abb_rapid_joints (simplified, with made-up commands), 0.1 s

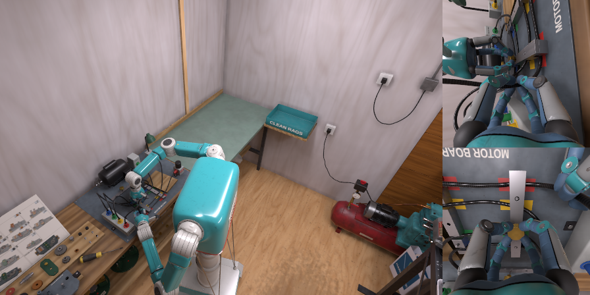R joints 79 26 -80 82 83 -79 43, 469 -56 910, 0 1 -100, 89 46 0, 21, tips 0 -16 121, 15 0 121, 0 19 122, -19 0 122. L joints 10 21 -37 116 -151 38 -134, 424 21 919, 59 -73 -33, -74 -33 -59, 9, tips 0 11 123, 10 0 122, 0 -11 122, -12 0 123. Torso joints 494. Base. Camera -221 782 2226, 16 -74 -65, -97 -24 4
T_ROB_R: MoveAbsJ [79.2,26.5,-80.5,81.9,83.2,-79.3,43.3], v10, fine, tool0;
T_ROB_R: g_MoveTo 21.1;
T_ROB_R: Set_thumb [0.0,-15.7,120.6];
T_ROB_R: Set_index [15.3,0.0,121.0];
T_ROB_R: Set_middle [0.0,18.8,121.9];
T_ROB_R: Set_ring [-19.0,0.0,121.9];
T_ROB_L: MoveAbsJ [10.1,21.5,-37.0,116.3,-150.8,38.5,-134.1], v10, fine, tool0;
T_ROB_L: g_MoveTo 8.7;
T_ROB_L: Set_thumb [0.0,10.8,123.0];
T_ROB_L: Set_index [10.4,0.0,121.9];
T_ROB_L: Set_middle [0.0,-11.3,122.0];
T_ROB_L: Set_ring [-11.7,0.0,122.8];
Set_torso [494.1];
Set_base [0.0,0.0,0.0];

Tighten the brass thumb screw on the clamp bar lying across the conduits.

T_ROB_R: MoveAbsJ [79.1,26.4,-80.4,81.6,83.2,-79.2,42.6], v20, fine, tool0;
T_ROB_R: g_MoveTo 6.2;
T_ROB_R: Set_thumb [0.0,-12.7,119.6];
T_ROB_R: Set_index [9.3,0.0,119.0];
T_ROB_R: Set_middle [0.0,12.7,119.9];
T_ROB_R: Set_ring [-13.0,0.0,119.9];
T_ROB_L: MoveAbsJ [10.2,21.5,-37.0,116.3,-150.7,38.5,-134.1], v10, fine, tool0;
T_ROB_L: g_MoveTo 0.0;
T_ROB_L: Set_thumb [0.0,0.9,117.5];
T_ROB_L: Set_index [-3.2,0.0,114.9];
T_ROB_L: Set_middle [0.0,2.4,114.9];
T_ROB_L: Set_ring [3.4,0.0,115.1];
